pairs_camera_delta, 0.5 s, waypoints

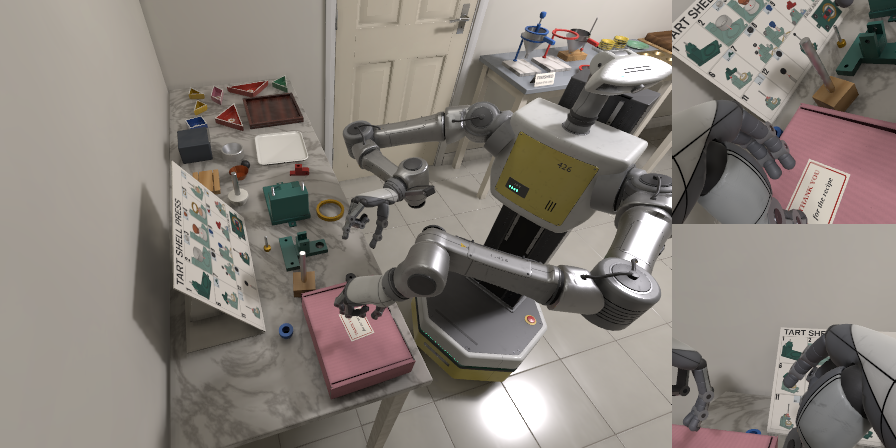R 60 36 912, -31 95 -3, -83 -28 -48, 46, tips 12 8 134, 16 93 135, 7 47 80, -11 43 71. L 61 198 841, 1 69 72, 98 15 -16, 40, tips 14 -23 134, 26 -79 135, 7 -79 135, -11 -43 71. Base. Camera 1680, 3 -69 -73

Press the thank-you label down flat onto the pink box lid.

R: position x=+0 y=+1 z=+0 rotation rx=+0.0 ry=-0.1 rz=+0.2 grip=-1 thumb thumb_x=+0 thumb_y=+1 thumb_z=+0 index index_x=+0 index_y=+0 index_z=+0 middle middle_x=+0 middle_y=+0 middle_z=+0 ring ring_x=+0 ring_y=+0 ring_z=+0 | L: position x=+53 y=+8 z=-106 rotation rx=+0.4 ry=+1.6 rz=+3.9 grip=+30 thumb thumb_x=-3 thumb_y=+14 thumb_z=+0 index index_x=+0 index_y=-15 index_z=+0 middle middle_x=+0 middle_y=-15 middle_z=+0 ring ring_x=+0 ring_y=+0 ring_z=+0 | base forward=+0 left=+0 turn_left=+0.0
